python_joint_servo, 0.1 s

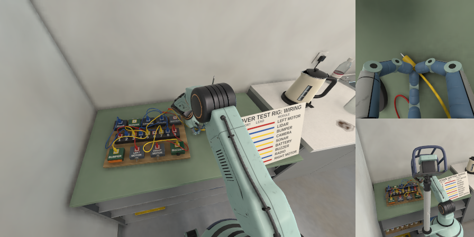R joints -8 55 76 -38 60 -48, 565 -48 860, -8 -53 -84, 14 83 -54, 6, tips 0 -13 131, 9 4 132, -8 4 133. Torso joints 302. Base. Camera 49 196 1554, 67 -12 -73, -18 -98 0
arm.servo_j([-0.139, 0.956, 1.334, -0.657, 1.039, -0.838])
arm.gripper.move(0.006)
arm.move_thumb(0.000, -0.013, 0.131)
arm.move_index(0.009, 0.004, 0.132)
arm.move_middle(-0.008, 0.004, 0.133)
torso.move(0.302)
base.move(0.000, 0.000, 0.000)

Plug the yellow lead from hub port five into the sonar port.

arm.servo_j([-0.140, 0.924, 1.347, -0.651, 1.055, -0.850])
arm.gripper.move(0.000)
arm.move_thumb(0.000, -0.011, 0.130)
arm.move_index(0.002, 0.001, 0.128)
arm.move_middle(-0.001, 0.001, 0.129)
